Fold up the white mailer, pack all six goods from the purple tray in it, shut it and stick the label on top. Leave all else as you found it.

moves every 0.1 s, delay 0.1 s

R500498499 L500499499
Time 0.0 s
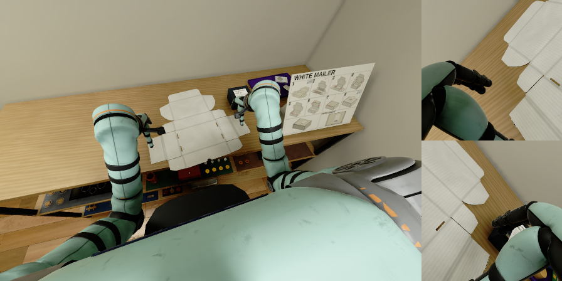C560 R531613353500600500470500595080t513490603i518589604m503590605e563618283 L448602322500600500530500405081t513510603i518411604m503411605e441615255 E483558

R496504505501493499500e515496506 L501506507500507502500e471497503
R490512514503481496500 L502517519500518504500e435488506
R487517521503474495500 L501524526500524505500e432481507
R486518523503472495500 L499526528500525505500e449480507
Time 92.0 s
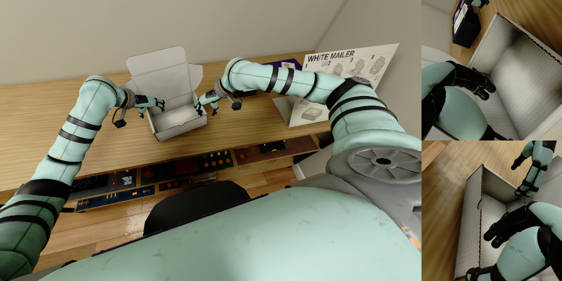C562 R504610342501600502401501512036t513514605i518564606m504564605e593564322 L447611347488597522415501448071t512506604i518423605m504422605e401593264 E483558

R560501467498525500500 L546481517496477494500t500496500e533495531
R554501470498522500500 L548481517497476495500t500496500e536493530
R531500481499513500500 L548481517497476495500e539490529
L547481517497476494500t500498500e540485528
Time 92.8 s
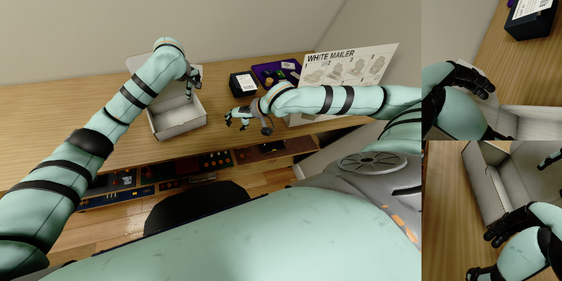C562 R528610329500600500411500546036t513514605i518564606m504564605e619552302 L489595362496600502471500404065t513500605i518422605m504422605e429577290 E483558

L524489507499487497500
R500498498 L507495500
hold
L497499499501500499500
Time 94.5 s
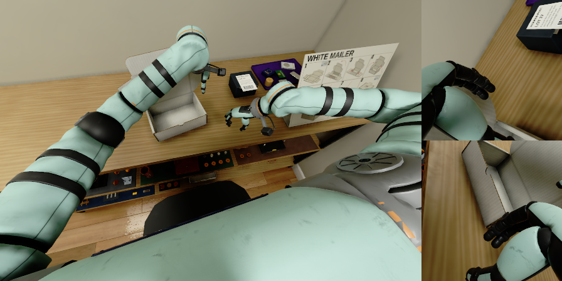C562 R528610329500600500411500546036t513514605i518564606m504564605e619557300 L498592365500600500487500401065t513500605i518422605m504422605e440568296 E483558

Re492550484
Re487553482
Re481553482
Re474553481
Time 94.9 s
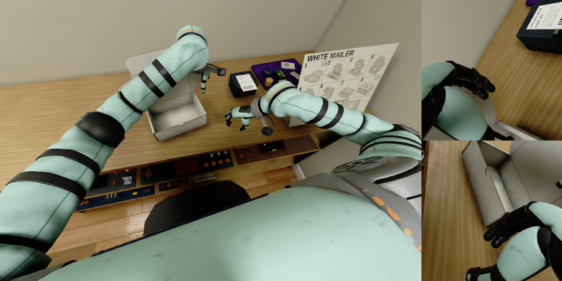C562 R527610329499600499411500546036t513514605i518564606m504564605e616578293 L498592365500600500487500401065t513500605i518422605m504422605e440568296 E483558

Re468551481
Re462548482
Re456544483
Re454537485
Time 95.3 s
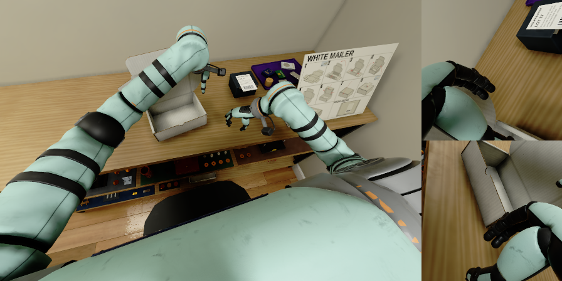C562 R528610329499600499411500546036t513514605i518564606m504564605e603600284 L498592365500600500487500401065t513500605i518422605m504422605e440568296 E483558

Re468522491
hold
R499498499
hold
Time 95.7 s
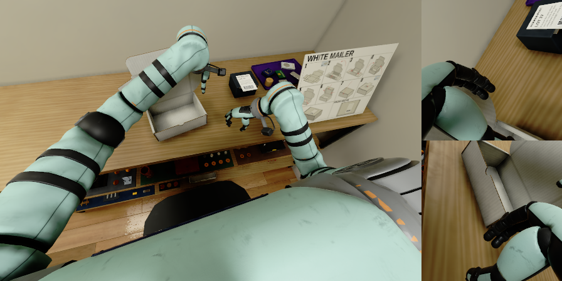C562 R528611329499600500411500546036t513514605i518564606m504564605e590611280 L498592365500600500487500401065t513500605i518422605m504422605e440568296 E483558

hold
hold
L498498498
L496498498 B500499499
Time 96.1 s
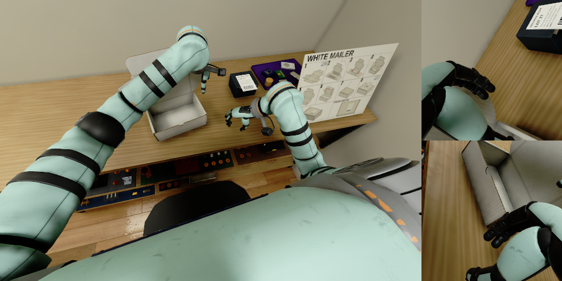C562 R528611329500600500411500546036t513514605i518564606m504564605e590611280 L498592365500600500487500401065t513500605i518422605m504422605e440568296 E483558

L495499498 B500498498
L495499497 B501497497
L494498497500499500500 B501496497
L493498497 B501495497
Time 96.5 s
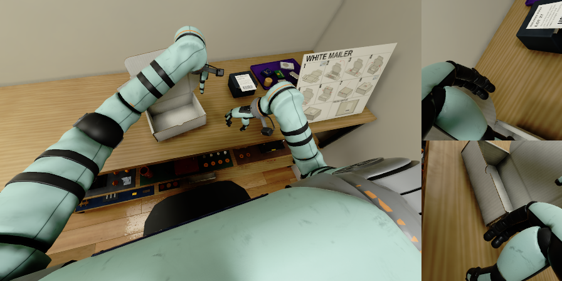C562 R528610329500600500411500546036t513514605i518564606m504564605e590611280 L496592365500600500487500401065t513500605i518422605m504422605e439569296 E483558

L491498496500499500500 B501495496
L489499496 B501495495
L488499495500499500500 B500494494
L487498494 B501493494
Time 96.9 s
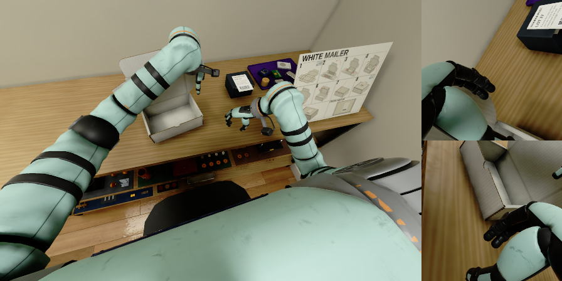C562 R528611329500600500411500546036t513514605i518564606m504564605e590611280 L493592364500600500488500401065t513500605i518422605m504422605e435570295 E483558

L487498494500499500500 B501492494
L486499495500498500500 B501491493
L484499494500498500500 B501491492
L484498493500498500500 B502491492
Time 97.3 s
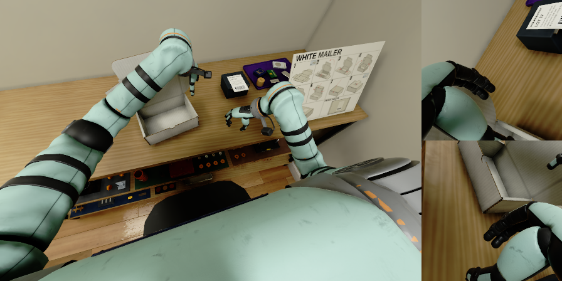C562 R528610329500600500411500546036t513514605i518564606m504564605e590611280 L487592362500600500490500400065t513500605i518422605m504422605e431572293 E483558

L482498493 B502490491
L480499493500498500500 B502489491
L480499492 B501488491
L480499492499498500500 B501488490
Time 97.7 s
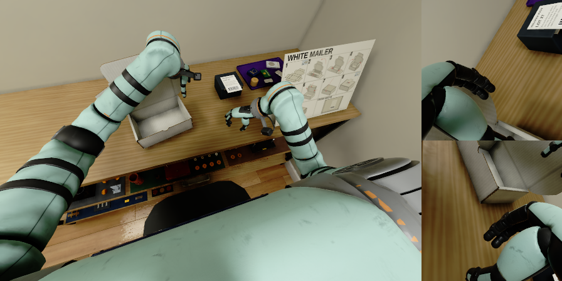C562 R528610329500600500411500546036t513514605i518564606m504564605e590611280 L479592359500600501493501400065t513500605i518422605m504422605e424575291 E483558

L480498491499497500500 B502488489
L479498490 B502487489
L477499490500498501500 B502486489
L477499490500497501500 B502486488
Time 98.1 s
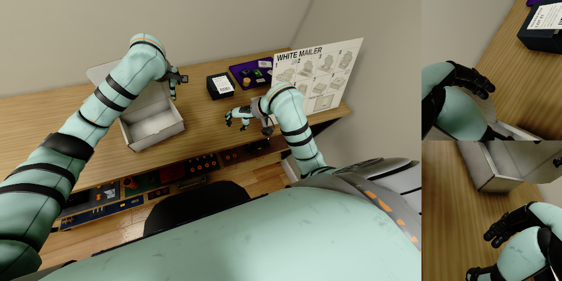C562 R528610329500600500411500546036t513514605i518564606m504564605e590611280 L470592356500600500496500400065t513500605i518422605m504422605e417577287 E483558

L477498490500497500500 B502486488
L476499489 B502485488
L475499488500498500500 B502485487
L475499488499497500500 B502485487
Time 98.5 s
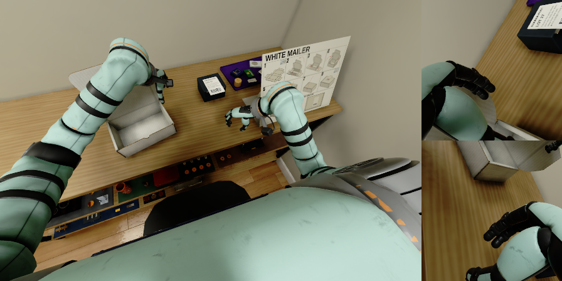C562 R528610329500600500411500546036t513514605i518564606m504564605e590611280 L460592352500600501500501400065t513500605i518422605m504422605e409578282 E483558

L474498487499497500500 B503484487
L474498487500497500500 B503484486
L475499487500497500500 B502484486
L474499486499497501500 B502484486
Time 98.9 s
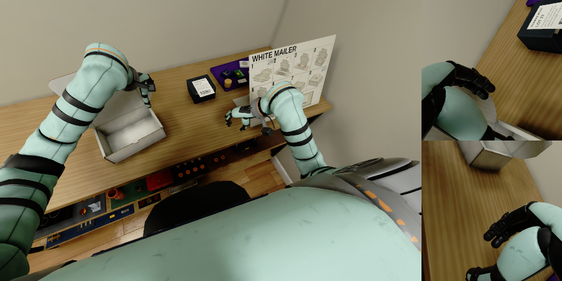C562 R528610329500600500411500546036t513514605i518564606m504564605e590611280 L448592346500600500504500400065t513500605i518422605m504422605e401579276 E483558

L474498485499497501500 B502483486
L474498485500497500500 B503483486
L474499485500497500500 B503483486
L474499485500497500500 B502483486
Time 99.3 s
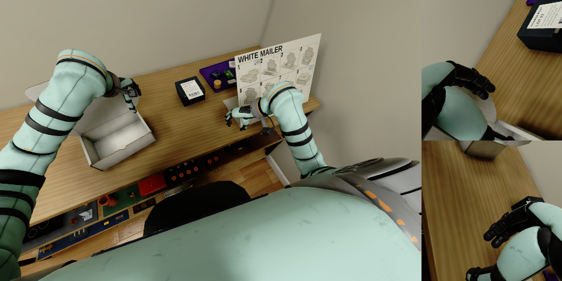C562 R528610329500600500411500546036t513514605i518564606m504564605e590611280 L437592340500600500509500400065t513500605i518422605m504422605e393580268 E483558

L474499484500497500500 B502483486
L474499483499497500500e487501479 B503483486
L475498483499497500500 B503484486
L475499484500497500500 B502484485
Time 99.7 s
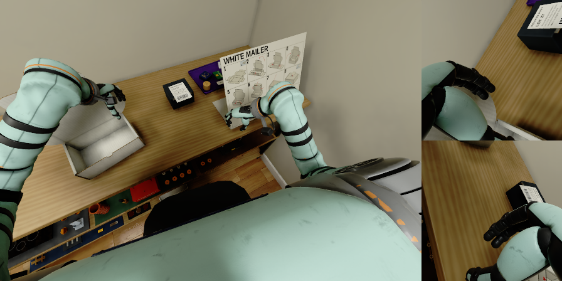C562 R528610329500600500411500546036t513514605i518564606m504564605e590611280 L425592334500600500513500401065t513500605i518422605m504422605e386580258 E483558

L474499484500497500500 B502483485
L476498483500497501500 B502483486
L477498483500497501500 B502483486
L477499483499497500500 B503484486
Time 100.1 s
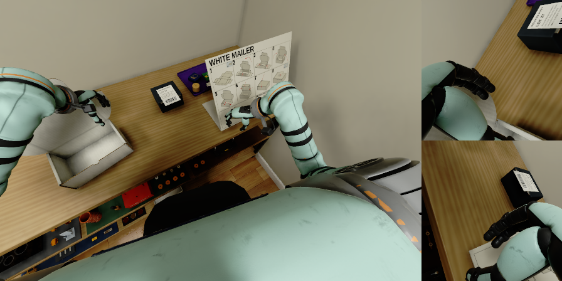C562 R528610329500600500411500546036t513514605i518564606m504564605e591611280 L414592327500600500518500402065t513500605i518422605m504422605e380578247 E483558

L477499483499497500500e493499477 B503484487
L477499483500497500500 B502484487
L478499483500497500500 B502484487
L479499483 B502485487
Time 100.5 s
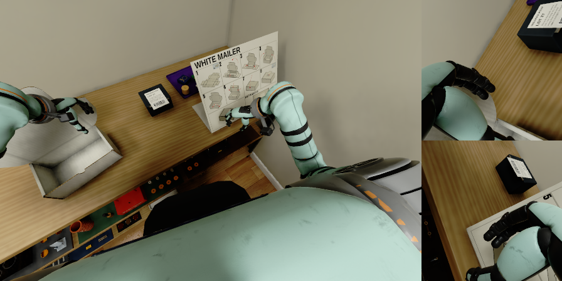C562 R528611329500600500411500546036t513514605i518564606m504564605e590611280 L404592319501600500522500402065t513500605i518422605m504422605e377577236 E483558

L480498483500498501500 B502485487
L481498483500497501500 B502485488
L481499484500497500500 B502486488
L482499485500497500500 B502487488
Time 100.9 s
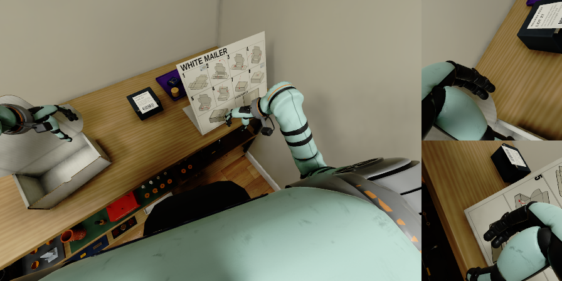C562 R528611329500600500411500546036t513514605i518564606m504564605e590611280 L394592312500600500526500403065t513500605i518422605m504422605e374575226 E483558

L482499484e500499482 B502487489
L483499484499498500500e500500483 B502487489
L484498485499497500500 B502488489
L486498486 B502488490
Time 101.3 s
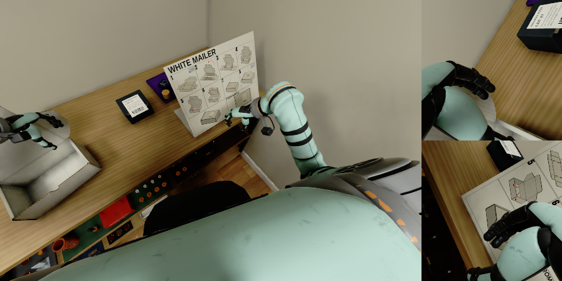C562 R528610329500600500411500546036t513514605i518564606m504564605e591611281 L386592305500600500529500404065t513500605i518422605m504422605e374574216 E483558

L486499487500498501500 B502488491
L487499487500498501500 B502489491
L488498487500498500500 B501490492
L488498487500498500500 B501491492
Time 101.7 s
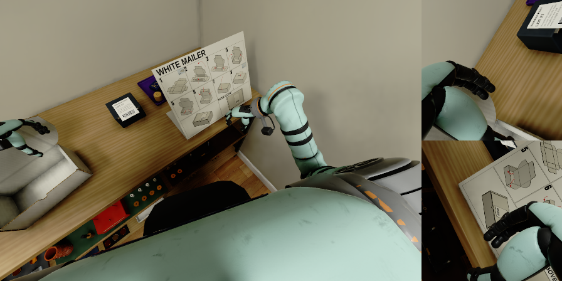C562 R528610329500600500411500546036t513514605i518564606m504564605e590610281 L379591300500600500532500405065t513500605i518422605m504422605e374573209 E483558

L489499488 B501491492
L490499490500499500500 B501492493
L491499491500498500500 B501493494
L492499491 B501493494
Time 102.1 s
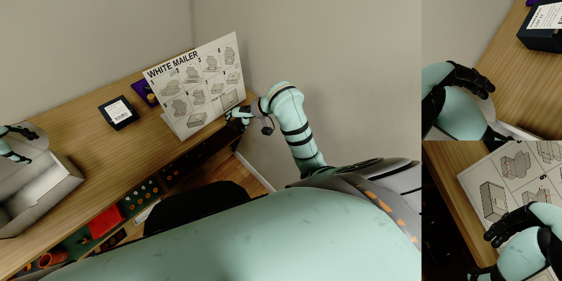C562 R528610329500600500411500546036t513514605i518564606m504564605e591610281 L374591295500600500534500406065t513500605i518422605m504422605e376574204 E483558

L493498491500499501500 B501494495
L494498492 B501495496
L495498493500499500500 B501495496
L496499494 B501496496
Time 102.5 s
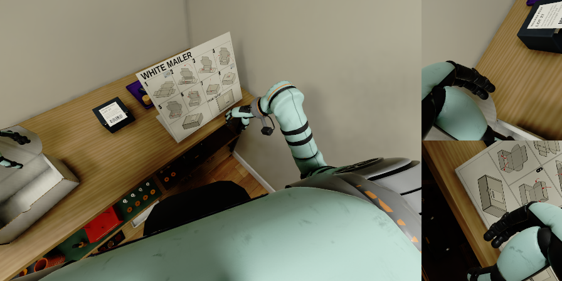C562 R528610329500600500411500546036t513514605i518564606m504564605e590610281 L371591291500600500535500407065t513500605i518422605m504422605e377574201 E483558

L497498496 B501497497
L497498496 B500497498
L498499497500499500500
L500498497e502504501 B500499499
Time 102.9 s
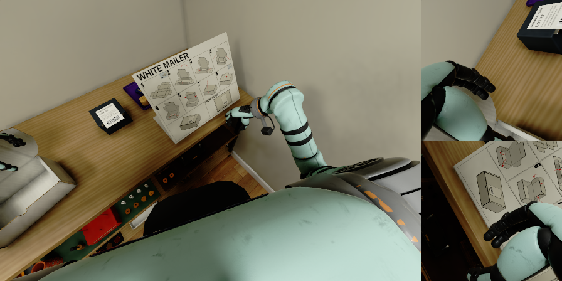C562 R528610329500600500411500546036t513514605i518564606m504564605e591610281 L369591290500600500536500407065t513500605i518422605m504422605e377574199 E483558

Le501503501
L499499496 B501499496
L497499489499499500500 B502499491
L496498484500498500500 B503499487
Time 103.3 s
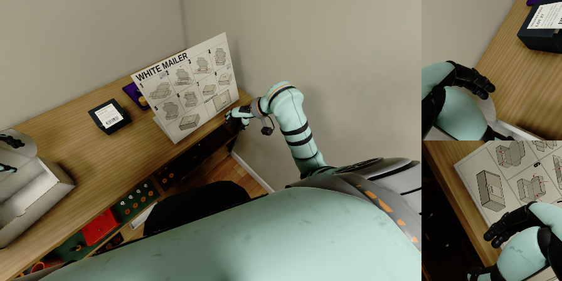C562 R528610330500600500411500546036t513514605i518564606m504564605e591611281 L368592289500600500537500407065t513500605i518422605m504422605e378575199 E483558

L496498482500497501500 B504499485
L496498481500497501500 B504499484
L496499483500497500500 B503499485
L497499487 B502499489
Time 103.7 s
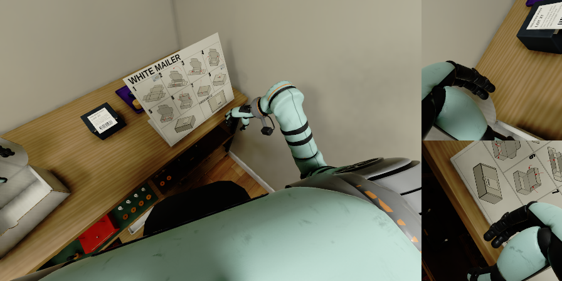C562 R528610329500600500411500546036t513514605i518564606m504564605e591610281 L366591281500600500541501409065t513500605i518422605m504422605e381576192 E483558

L499498492499499500500 B501500495
L500498496 B501500498
L500498497500499500500 B501500498
L500498496 B501500497
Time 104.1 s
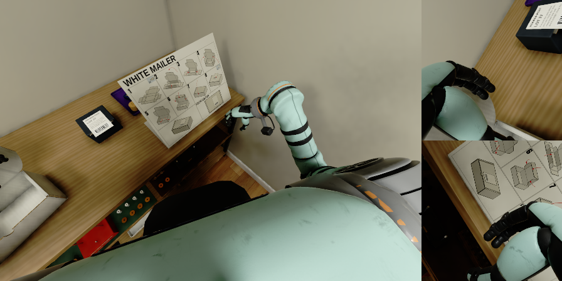C562 R528610330500600500411500546036t513514605i518564606m504564605e590610281 L365591278500600500542500409065t513500605i518422605m504422605e382576189 E483558

L499498494500499500500 B501500496
L499498492 B501499494
L499498490500498500500 B501499492
L499498488 B502499491
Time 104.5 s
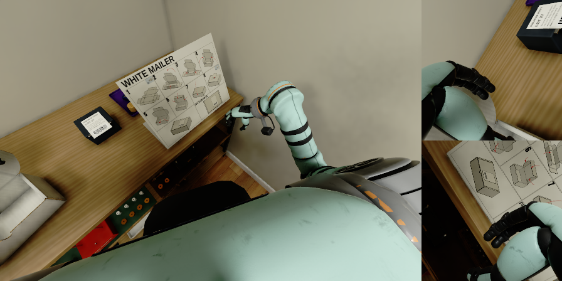C562 R528610329500600500411500546036t513514605i518564606m504564605e591610281 L364591275500600500544500410065t513500605i518422605m504422605e383576187 E483558

L498499487500498500500e507505492 B502499490
L498499486500498500500e508505492 B503499489
L498498485500497501500 B503499488
L497499484499497501500 B503499487
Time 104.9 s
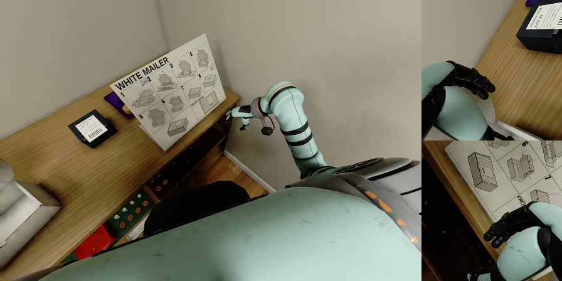C562 R528610330500600500411500546036t513514605i518564606m504564605e590611281 L363591270500600500547500412065t513500605i518422605m504422605e386578184 E483558

L497499482499497500500 B503499486
L497498480500497500500 B503499485
L498498480500497500500 B504499484
L498498480500497500500 B504499483
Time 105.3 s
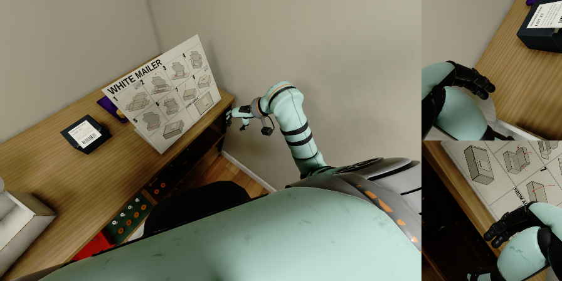C562 R528610330500600500411500546036t513514605i518564606m504564605e590611281 L361592262500600500551500414065t513500605i518422605m504422605e391579178 E483558

L497499480500497500500 B504499483
L498499479500496500500e513504489 B504499483
L499498478499496500500e513504489 B504498483
L499498478499497500500 B504498483
